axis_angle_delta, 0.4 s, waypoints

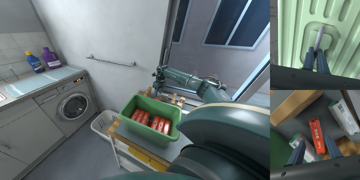R 469 -541 156, -1 0 -100, 8 -100 0, 49. L 365 500 300, 23 8 -97, -92 -32 -24, 9. Base. Camera 101 -50 609, 66 -47 -58, -58 -82 0

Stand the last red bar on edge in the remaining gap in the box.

right position: -2.7 -0.7 -4.6; rotation: -0.14 -0.04 0.99 0.4
left position: 0.0 0.0 0.1; gripper: 0.0
base: 0.0 0.0 0.0
